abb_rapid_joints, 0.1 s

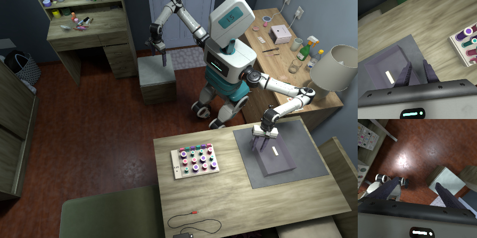R joints -15 124 29 107 -55 90 -150, 381 -355 251, 0 0 -100, 0 -100 0, 128. L joints 73 113 -60 120 -94 84 50, 318 565 175, 28 24 -93, 66 -75 0, 40. Torso joints 303. Base. Camera 985 658 1375, -31 -40 -86, -78 62 -1
T_ROB_R: MoveAbsJ [-15.0,124.1,29.3,107.0,-55.5,90.0,-149.6], vmax, fine, tool0;
T_ROB_R: g_MoveTo 128.0;
T_ROB_L: MoveAbsJ [72.5,113.4,-60.3,120.1,-93.6,84.3,50.2], vmax, fine, tool0;
T_ROB_L: g_MoveTo 39.9;
Set_torso [302.9];
Set_base [0.0,0.0,0.0];

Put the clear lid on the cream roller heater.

T_ROB_L: MoveAbsJ [72.4,120.5,-62.8,121.0,-93.8,82.7,54.2], vmax, fine, tool0;
Set_base [0.2,0.0,0.0];
